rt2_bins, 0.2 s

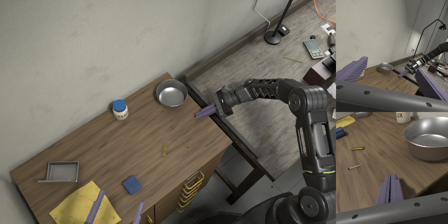R 602 -216 21, 33 75 -57, 91 -40 0, 1. L 433 283 330, 57 -82 -7, -82 -57 2, 110. Camera 216 321 1261, 35 -31 -89, -62 -78 3

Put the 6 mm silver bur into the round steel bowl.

0 132 129 145 125 130 112 255 128 128 128 128 128 128 0
